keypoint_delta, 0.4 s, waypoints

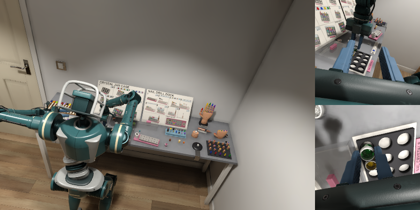R -239 1321 1296, 0 100 0, -9 0 -100, 25. L -506 1181 1228, 99 0 15, 15 -1 -99, 44. Base. Camera 1369, 10 63 77, 99 -16 0

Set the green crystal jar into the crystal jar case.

R500516500497500475502500524 L500500500500500500500500500 B500499500
